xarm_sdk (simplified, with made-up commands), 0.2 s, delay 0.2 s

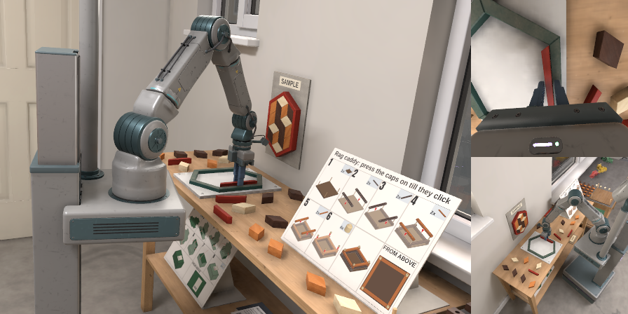R 433 300 40, 0 1 -100, 22 -98 -1, 20. Base. Camera -51 -1260 585, 28 92 -27, 96 -26 9
arm.set_servo_cartesian([433.2, 299.7, 39.8, -179.6, 0.0, 12.4])
arm.set_gripper_position(152)
base.move(0.0, 0.0, 0.0)

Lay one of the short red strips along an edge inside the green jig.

arm.set_servo_cartesian([437.7, 292.5, 59.3, -179.6, 0.1, 13.9])
arm.set_gripper_position(183)
